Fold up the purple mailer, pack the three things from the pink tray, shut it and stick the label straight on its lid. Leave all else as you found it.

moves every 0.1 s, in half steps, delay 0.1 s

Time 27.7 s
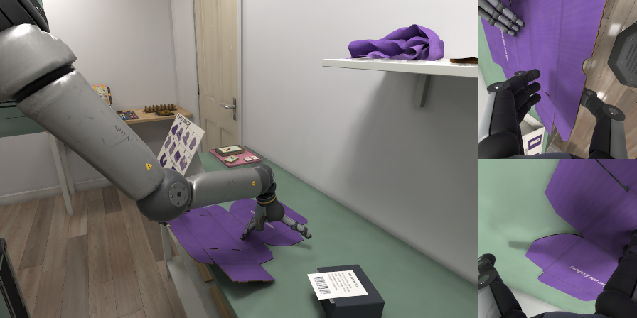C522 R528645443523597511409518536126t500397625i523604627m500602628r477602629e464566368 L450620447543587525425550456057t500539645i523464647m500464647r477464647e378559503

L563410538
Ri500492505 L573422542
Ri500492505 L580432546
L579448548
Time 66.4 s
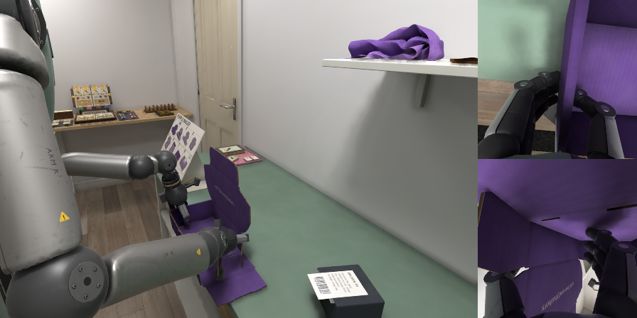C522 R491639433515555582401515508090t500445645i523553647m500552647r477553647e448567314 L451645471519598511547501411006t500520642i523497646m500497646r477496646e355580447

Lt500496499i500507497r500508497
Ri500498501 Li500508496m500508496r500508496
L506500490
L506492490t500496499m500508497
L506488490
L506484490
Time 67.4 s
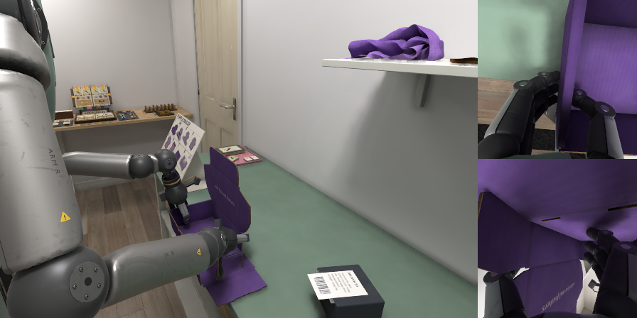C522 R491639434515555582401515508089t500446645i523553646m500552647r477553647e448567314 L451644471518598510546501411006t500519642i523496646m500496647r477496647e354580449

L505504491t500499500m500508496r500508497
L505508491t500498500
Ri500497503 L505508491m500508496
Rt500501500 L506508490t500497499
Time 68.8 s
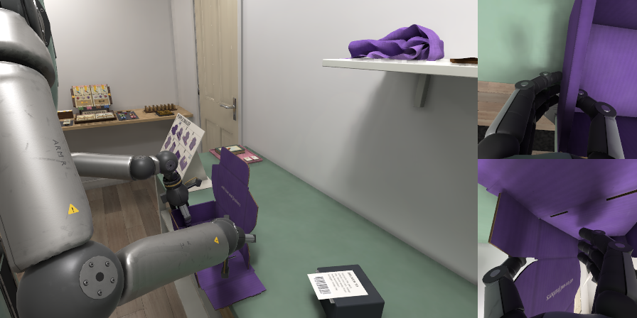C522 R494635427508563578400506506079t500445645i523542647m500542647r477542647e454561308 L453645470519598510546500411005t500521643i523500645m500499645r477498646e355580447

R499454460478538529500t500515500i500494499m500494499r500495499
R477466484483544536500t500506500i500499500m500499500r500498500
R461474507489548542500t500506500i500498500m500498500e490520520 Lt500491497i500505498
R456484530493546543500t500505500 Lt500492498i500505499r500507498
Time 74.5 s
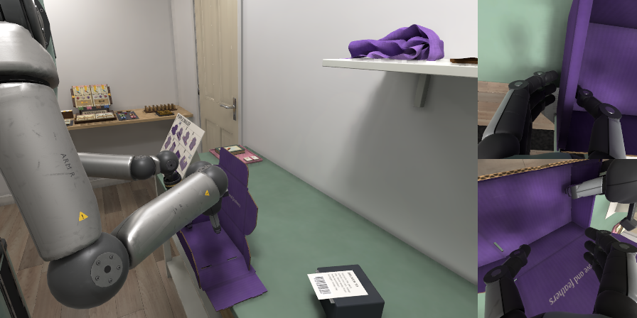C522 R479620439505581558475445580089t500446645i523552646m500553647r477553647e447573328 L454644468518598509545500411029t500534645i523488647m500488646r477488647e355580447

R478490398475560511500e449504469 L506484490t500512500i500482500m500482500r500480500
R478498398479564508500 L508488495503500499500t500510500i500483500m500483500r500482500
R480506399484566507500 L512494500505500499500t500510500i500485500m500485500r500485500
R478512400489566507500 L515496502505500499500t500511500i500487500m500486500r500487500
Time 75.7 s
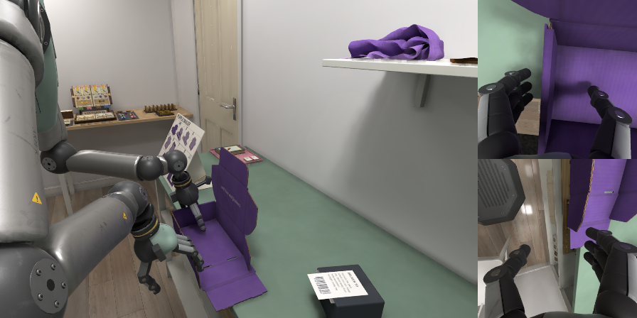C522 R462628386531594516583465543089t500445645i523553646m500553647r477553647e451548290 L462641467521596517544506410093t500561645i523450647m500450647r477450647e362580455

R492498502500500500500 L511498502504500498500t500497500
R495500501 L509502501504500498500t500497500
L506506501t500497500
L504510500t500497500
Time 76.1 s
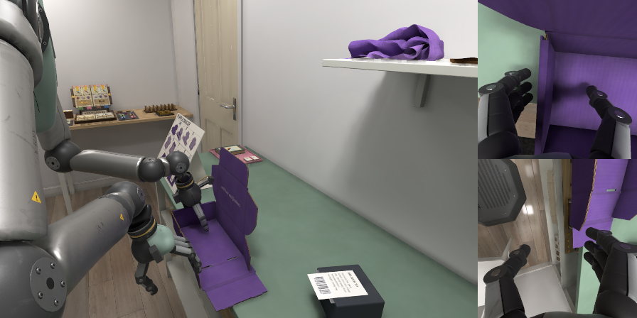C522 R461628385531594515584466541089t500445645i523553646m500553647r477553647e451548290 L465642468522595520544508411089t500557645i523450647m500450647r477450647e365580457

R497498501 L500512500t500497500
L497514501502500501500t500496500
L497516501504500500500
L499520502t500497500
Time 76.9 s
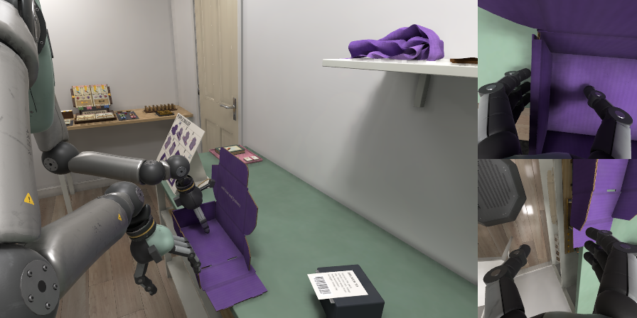C522 R460628385531594515584466542089t500445645i523553646m500553647r477553647e451548290 L466644467524595520543508410085t500553644i523450647m500450647r477450647e365580454

Lt500497502
hold
Lt500496502
hold
R502500504
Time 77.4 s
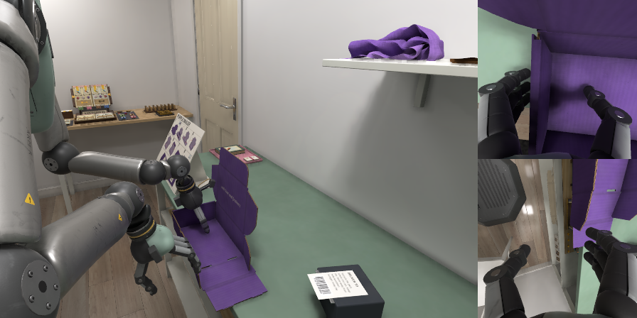C522 R460628385531594515584466542089t500445645i523553646m500553647r477553647e451548290 L466644467524595520543508410085t500553644i523450647m500450647r477450647e366580454

Lt500496502
R502500504
Lt500495502
hold
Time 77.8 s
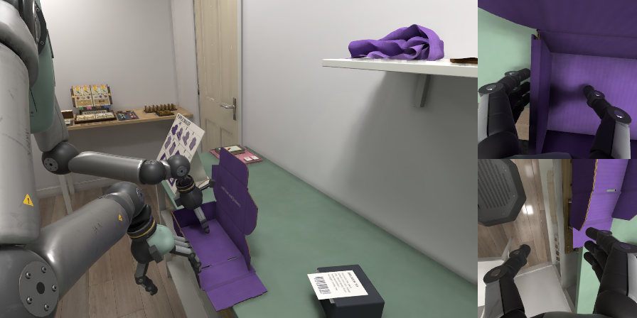C522 R461628385531594515584466542089t500445645i523553646m500553647r477553647e450549290 L466644467524595520543508410084t500552645i523450647m500450647r477450647e366580454

R501502503t500504500i500498500m500499500r500498500
R499524502501502498500t500507500i500494500m500495500r500495500e522500511
R498546499503502495500t500510500i500491500m500492500r500492500e531504521 L496524507
R511548502503502495500t500510500i500489500m500489500r500490500e519508519
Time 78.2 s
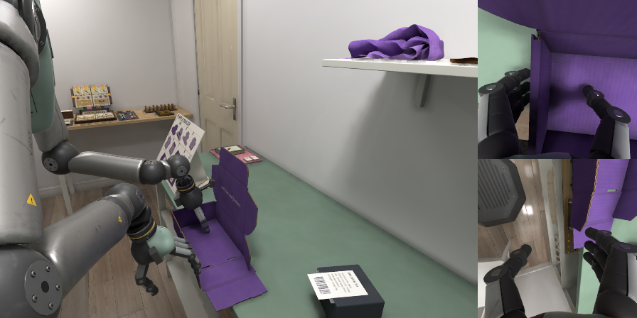C522 R460629385531594515584466541087t500447645i523552646m500552647r477552647e452549291 L466644467524595519543508410084t500552645i523450647m500450647r477450647e366580454

R532534510i500489500m500489500r500489500e498510508
R547518524t500505500i500489500m500488500r500488500e480518506
R553504537498498503500t500505500i500488500m500488500r500488500e465532516 L497524505509498505500t500494501
R553496548496498507500t500507500i500488500m500488500r500488500
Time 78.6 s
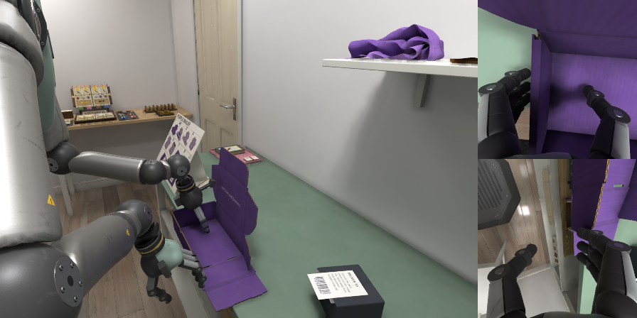C522 R465638386534593516584462540066t500457645i523539646m500540647r477540647e453551294 L466644467524595520543508410085t500553645i523450647m500450647r477450647e366580454

R545492557494500510500t500509500i500489500m500489500r500488500
R532492566492500514500t500511500i500489500m500489500r500488500e410596602
R514492569492500514500t500512500i500489501m500488500r500489500e408590629
R500494570491500515500t500512500i500489501m500488500r500489500e405574641
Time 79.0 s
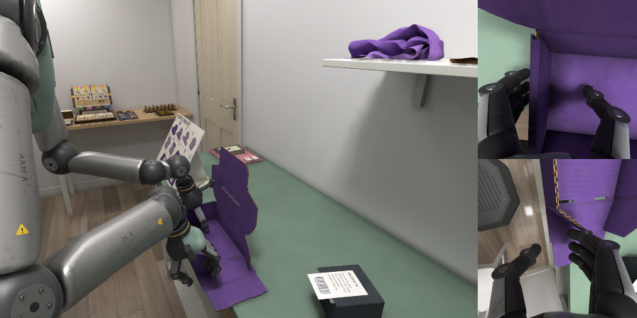C522 R476637398527596513586470541041t500466645i523523646m500525647r477524647e437567308 L466644467524595520543508410084t500552645i523450647m500450647r477450647e365580454

R485496559492500514500t500512500i500495500m500494500r500494500
R480494549494498510500t500512500i500495500m500495500r500494500
R480494537496498507500t500507499i500497499m500498499r500499499
R481496528497500505500t500507497i500493498m500494498r500494498
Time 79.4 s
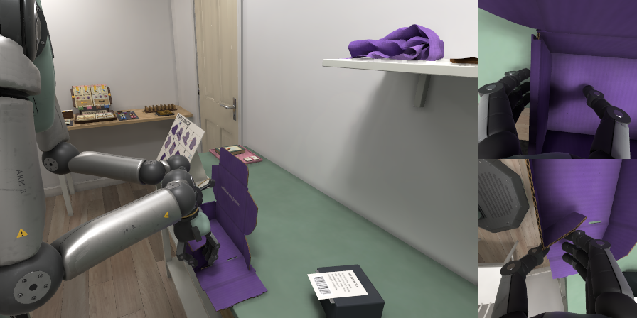C522 R473636410517598508589482542018t500479645i523514647m500514647r477514647e422578332 L466644467524595519543508410084t500552645i523450647m500450647r477450647e365580454

R482496526498500503500t500513494i500489496m500491497r500491497
R482494522498500503500t500518491i500487495m500489496r500489496
R483494520500500504500 Lt500500501
R484494518500500504500t500512495i500492497m500494498r500494498 Lt500503501
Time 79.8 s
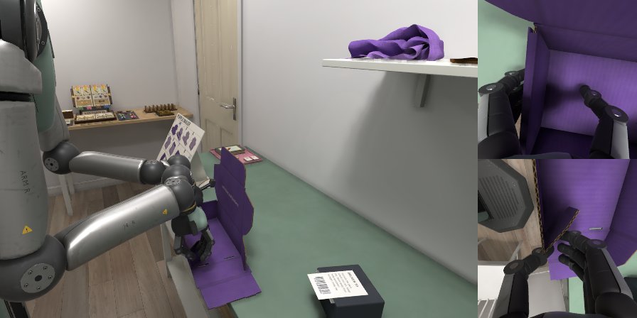C522 R469636413513599506589486542000t500488642i523507645m500506644r477506644e418579338 L467644468524595520544508410078t500545645i523450647m500450647r477450647e366580454

R486494515t500507498i500495499m500495499r500498500 Lt500505501
R489494514t500506498m500496499 Lt500507501
R492496514t500504499i500497500m500496499r500501501 Lt500508501
R494496513t500503500i500498500m500496500r500501502 Lt500510501
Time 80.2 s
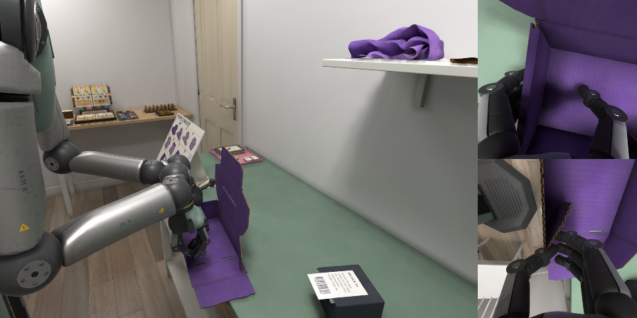C522 R467636415511599505590488543000t500491641i523503644m500505644r477501643e416579340 L466644468524595520543508410076t500544645i523450647m500450647r477449646e366580455

Rt500501500i500499500m500497500r500502502 Lt500511501
R495496511t500500501m500498500 Lt500513501
Rt500499501i500500501r500501501 Lt500514500r500501500
Rt500498501i500501501m500499500r500502501 Lt500515500
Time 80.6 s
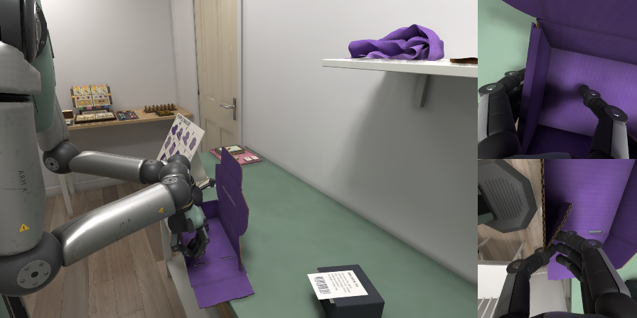C522 R467635415511599505590488543000t500490642i523503645m500505646r477503645e416579340 L466644468523595520543509410077t500545645i523450647m500450647r477449646e366580455

Lt500516500
Lt500517500
Rt500498501m500500501r500501501 Lt500518499r500501501
Lt500519499
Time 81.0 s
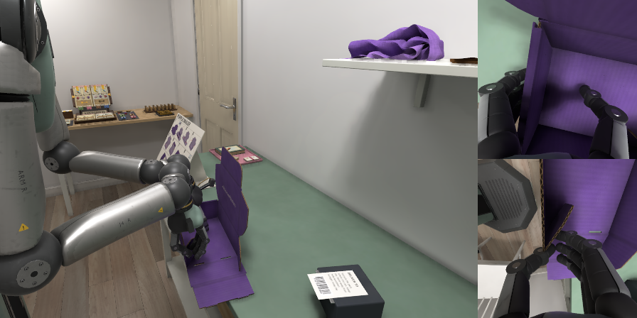C522 R466635415511599505590488543000t500488643i523504646m500505646r477505645e416579340 L466644469523595521544509410078t500546645i523450647m500450647r477450646e366580455

R498496511t500499500
R501494510t500501499m500500499r500499499 Lt500520498r500501500
R504488509t500501499r500500499 Lt500521498
R506476506501500498500t500500499i500501500m500501500
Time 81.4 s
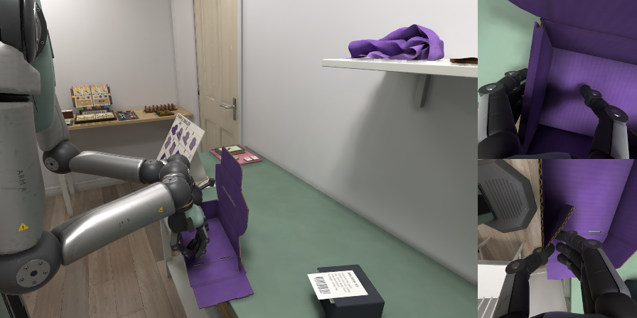C522 R467635415511599505590488543001t500486644i523504646m500505646r477505646e415579341 L466643469524595521544509410080t500548645i523450647m500450647r477450647e365580455

R508464502503500495500i500502500m500502500r500502500 Lt500520498
R508456498504500493500t500499500m500502500r500502500e477500512 L498526492
R526460483507502492500t500496501i500505500m500505500r500505501
R562484456512502491500t500491501i500511500m500512500r500512501 Lr500499500
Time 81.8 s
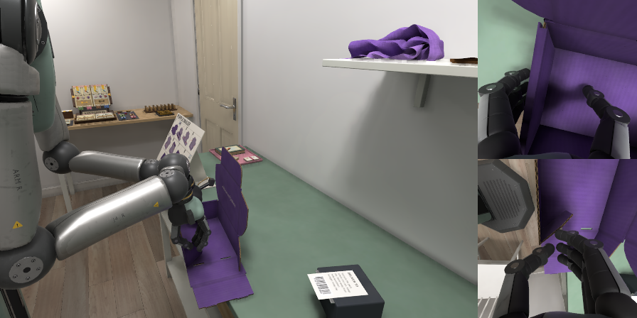C522 R468628415514599507589484543002t500486643i523506646m500506646r477506645e411579344 L466644470524595520544508411084t500552645i523450647m500450647r477451647e365580455

R595506436520500491500t500488502i500515501m500514501r500514501
R610518438526500492500t500491501m500511501 Lt500514498
R612524451532502494500i500507500r500506500e521502501 Lt500512498
R607528469535504496500t500499500m500503500r500503500e542502493 Lt500510498
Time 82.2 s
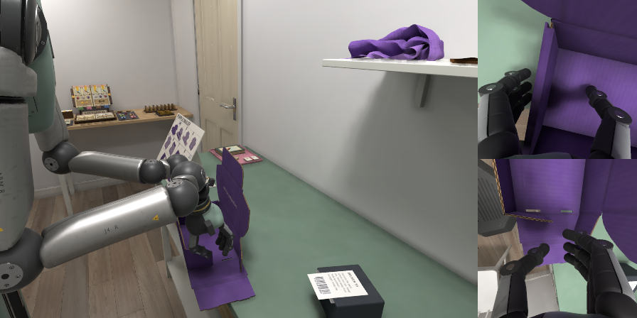C522 R486628404520596521588473539024t500477645i523519647m500519647r477519646e410579341 L466644469524595520544508411089t500557645i523450647m500450647r477450647e365580455

R600532486535504496500t500501500e550500486 Lt500504499
R584534500531504495500 Lt500498501
R564536513523504497500 Lt500494502
R538534526513504498500 Lt500492502
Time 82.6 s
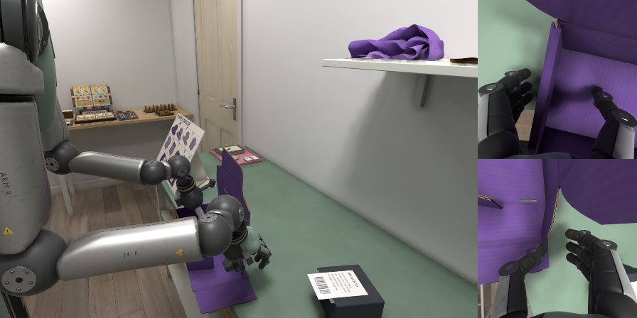C522 R507635401524587544588462528028t500476645i523522646m500522647r477522646e420579340 L467644468524595520544508411098t500566643i523450647m500450647r477450647e366580454

R509528531505502499500 Lt500489503
R476520525 Lt500487503
R451510512497500498500 Lt500485503
R436498501489498498500 Lt500484503
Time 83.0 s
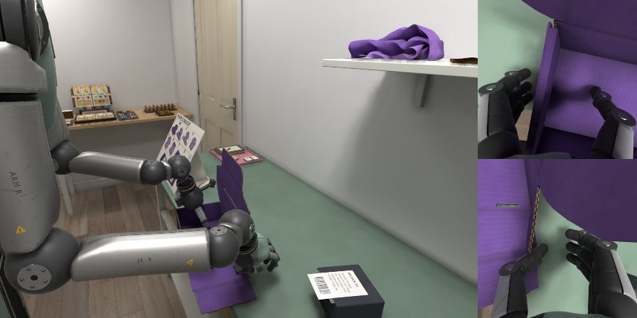C522 R512640406524584549588460524028t500476645i523522646m500522647r477522646e421580341 L467644468524595520544508410096t500564643i523450647m500450647r477450647e366580454

R434490505481496500500 Lt500482502
R438484518468496502500 Lt500481502
R443482536460496504500 Lt500480502
R453482551461496502500 Lt500480501
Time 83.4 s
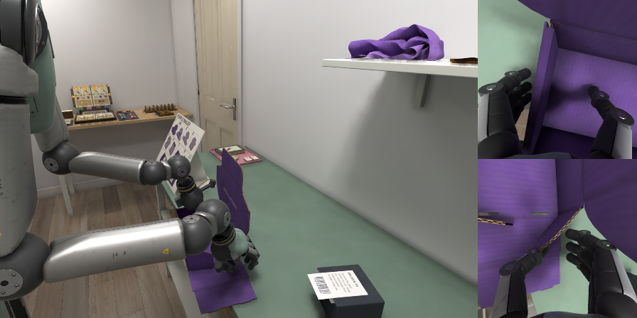C522 R497640408524590536588464532028t500476645i523522646m500522647r477522646e413579338 L467644467524595520544507410091t500559644i523450647m500450647r477450647e366580454

R464482563465496500500 Lt500485501
R479488562476498497500 Lt500490500r500502500
R497496552487500494500 Lt500491501r500503500
R507502546495500492500 Lt500492501r500504500
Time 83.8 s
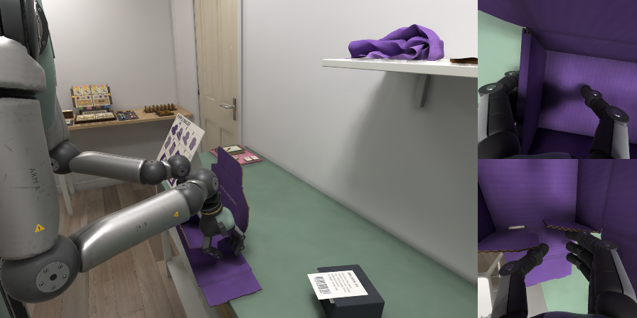C522 R490637419523596514588474540028t500476645i523521646m500522647r477522646e427579337 L467644468524595520544508411080t500548645i523450647m500450647r477447646e366580454

R510504537501498494500i500501501 Lt500493501
R507502519i500502501 Lt500494501r500504501
R499498497499500502500 Lt500495501
R494494468496500507500i500503501 Lt500496501r500504501
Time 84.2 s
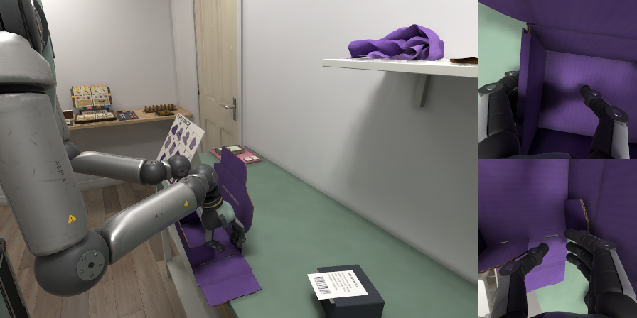C522 R491637426527596513586470541028t500476645i523520646m500522647r477522646e436578338 L467644468524595520544508411080t500548645i523450647m500450647r477449646e366580454

R496490441498500508500
R503490429500502504500i500503500 Lt500497501
R504490423502504497500i500501500
R497490416508510486500i500499499 Lt500498501r500503501
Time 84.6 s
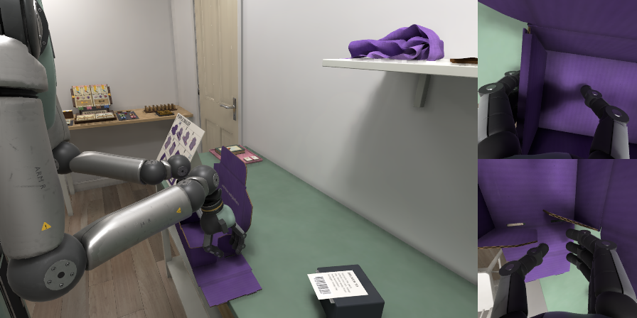C522 R491635415523597512588475541028t500476645i523523647m500522647r477522646e426579336 L467644468524595520544508411080t500548645i523450647m500450647r477450646e366580454

R484490415515514479500
R467492419519516476500i500499500e517428337 Lt500499501
R458498419521516477500e526414350
R461512418519516481500e516422386 Lt500500501
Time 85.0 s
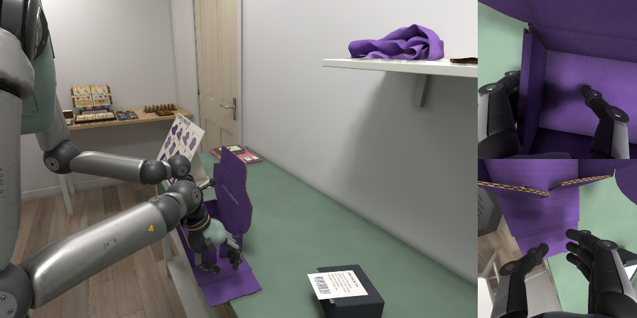C522 R488633397537591518586459529028t500476645i523522646m500522647r477522646e424569308 L467644468524595521544508411081t500549645i523450647m500450647r477450647e366580455

R472524420517516484500
R485536440513514489500 Lt500501500
R495544462509510494500 Lr500502500
R501530482505506496500 Lt500502500
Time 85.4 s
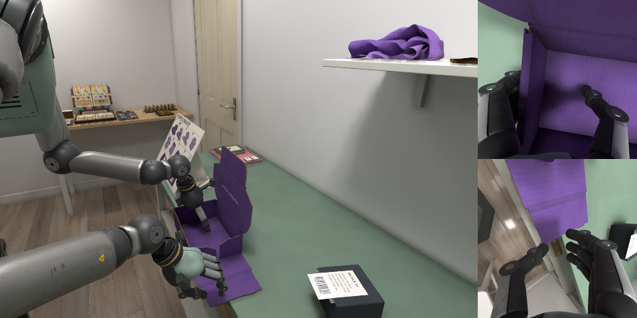C522 R482637381550583525583446514028t500476645i523522647m500522647r477522646e424556289 L467644468524595521545508411081t500549645i523450647m500450647r477451647e366580455

R500512496501502498500
Lt500503501
Lr500501500
Re508498498 Lt500503501
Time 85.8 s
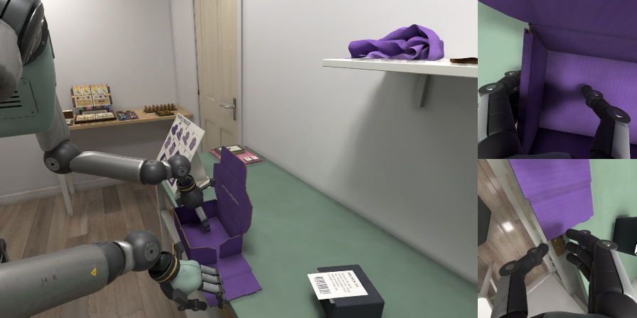C522 R482641378552582525582444510028t500476645i523522647m500522647r477522646e422556289 L467644468524595521545508411082t500550645i523450647m500450647r477451647e366580455

Re534492495 Lt500504501
Re559484491
Re567482494 Lt500504501
R500500500e565482497 Lt500505501r500500501
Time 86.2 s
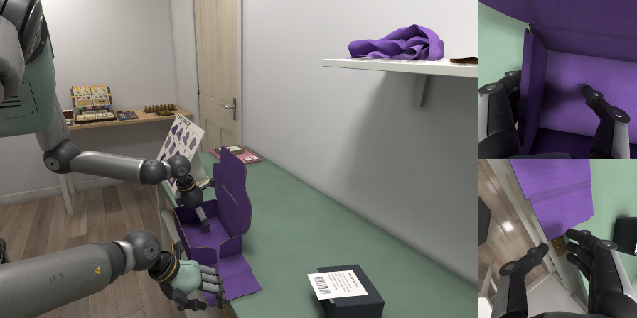C522 R482641378552582525582444511028t500476645i523522647m500522647r477522646e429554288 L467644468524595521545508411082t500550645i523450647m500450647r477451647e366580455

Re562482498 Lr500500501
R500500500e559484503 Lr500500501
R500500500e555484505 Lt500506500r500501500
Re554484507 Lr500501499
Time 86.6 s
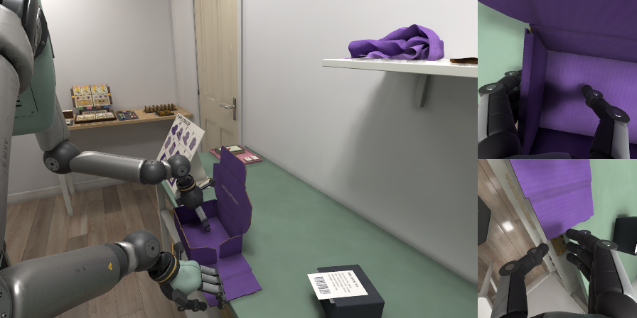C522 R482641378552582525582444511028t500476645i523522647m500522647r477522646e443550288 L467644468524595521545508411082t500550645i523450647m500450647r477450647e366580455

R500500500e550484509 Lt500506500
R500500500e548484510 Lt500506500
Re546484514
R500500500e543486514 Lt500507500
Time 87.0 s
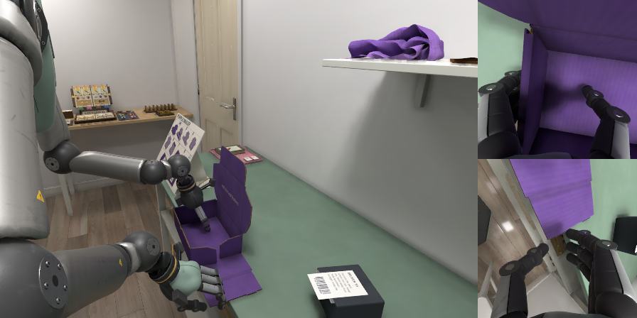C522 R482641378552582525582444511028t500476645i523522647m500522647r477522646e454547290 L467644469524595521545508411083t500550645i523450647m500450647r477450646e366580455

R500500500t500499500i500501500m500501500r500501500e540488515
R500508504499502502500t500495500i500504500m500505500r500505500e523500516
R498516511499504502500t500492500i500508500m500508500r500508500e506514518
R494520513500504500500t500489500i500510500m500510500r500510500 Lt500507501
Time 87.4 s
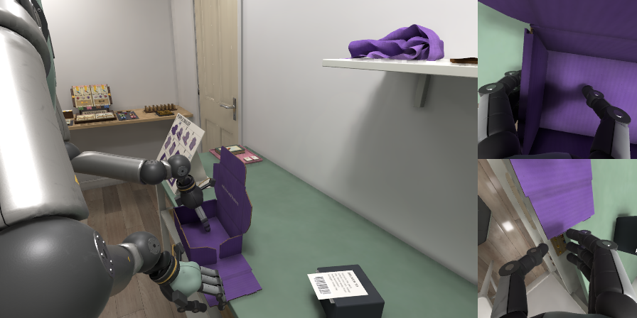C522 R482642379552582525583444510030t500475645i523523647m500523647r477523646e461545293 L467644469524595521545508411083t500551645i523450647m500450647r477450646e366580455

R496520514500504500500t500490500i500510500m500510500r500510500 Lr500500501
R502516513500504500500 Lt500508501
R511510513500504500500
R522504511 Lt500508500
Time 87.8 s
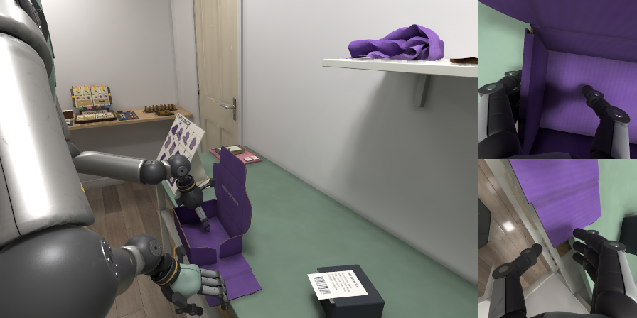C522 R482646381553582523583445507052t500465645i523534647m500534647r477534647e460549297 L467644469524595521545508411083t500551645i523450647m500450647r477450647e366580455

R528498512
R528498512t500499500
R526498511
R516486508502502501500 Lr500500499
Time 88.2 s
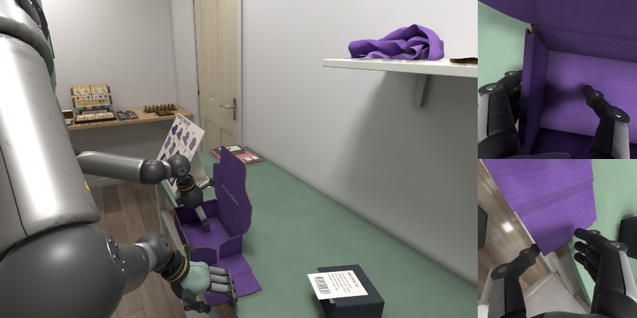C522 R487647384553582523583445507055t500463645i523535647m500535647r477536646e462549298 L467644469524595521545508411083t500551645i523450647m500450647r477450647e366580455

R505468503503506502500
R497448501510516503500 Lt500508500
R495434501517528506500e505476480
R489428507526540511500
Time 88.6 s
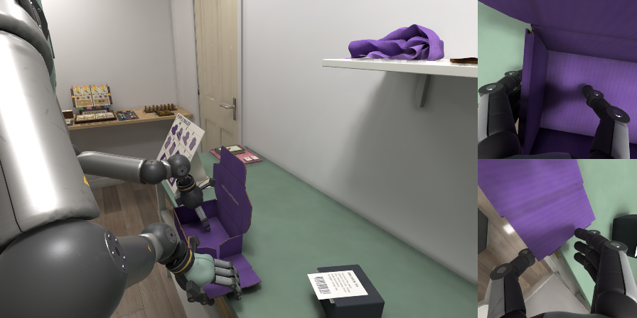C522 R489640384553582523584446500056t500462645i523535647m500536647r477536646e462547296 L467644469524595521545508411083t500551645i523450647m500450647r477450646e366580455

R486430515531550514500 Lt500509499
R481436524536556515500
R476446532537558516500
R475458541536560517500
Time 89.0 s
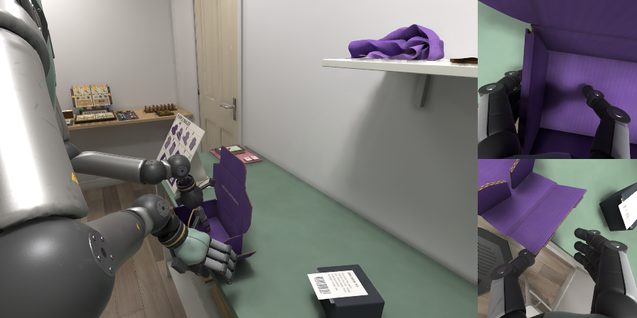C522 R486625387553582523581459458056t500462645i523535647m500536647r477536646e461545293 L467644469524595521545508411083t500551645i523450647m500450647r477450646e366580455

R479468550535560519500e483564560
R481478563532560524500t500502500e490570585 Lr500500501
R484488572527558528500e506564609
R487502576513542529500e500556600
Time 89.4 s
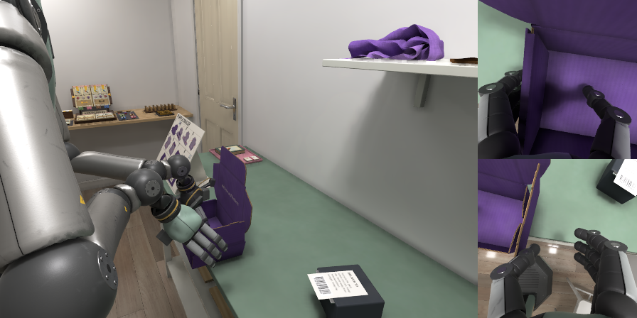C522 R480617397550584521557487419055t500462645i523536647m500536647r477536646e456558305 L467644469524595521545508411084t500552645i523450647m500450647r477450646e366580455

R491514576499522529500e473554587
R494522564491508527500e452552579 Lt500508500r500501500
R492528551490502524500t500499500e446548577
R491534541492500521500e442540568 Lt500508501
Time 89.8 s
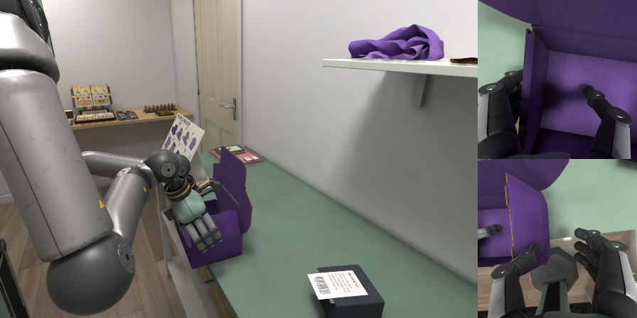C522 R478619413534593515539500408053t500465645i523536647m500536647r477536646e451570324 L467644469524595521545508411084t500552644i523450647m500450647r477450647e366580455

R495542532493500515500t500495501
R498546520495498509500t500494501
R499546509497498505500t500493501
R501546498t500494501
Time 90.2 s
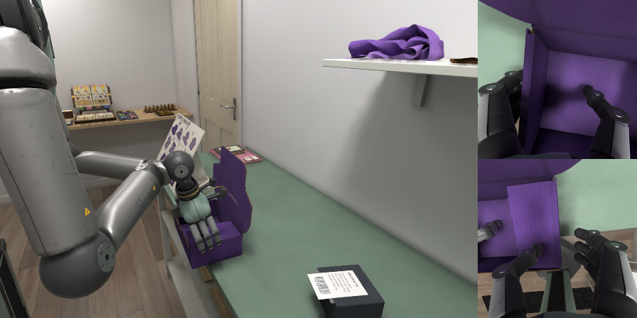C522 R476628419522597510539500408053t500465645i523536647m500536647r477536646e438577337 L467644469524595521545508411084t500552645i523450647m500450647r477450647e366580455

R505544489
R505530489
R504514493t500499500
Lt500507500
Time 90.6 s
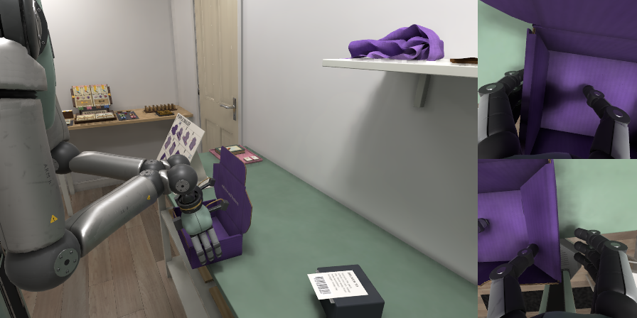C522 R476636418520597509539501408058t500460645i523536647m500536647r477536646e421580342 L467644469524595520545508411084t500552645i523450647m500450647r477450647e366580454

Rt500502500
Rt500499500i500499500m500499500r500499500
R505506496i500495500m500495500r500496500
R506510494499502497500t500500499i500492500m500492500r500492500
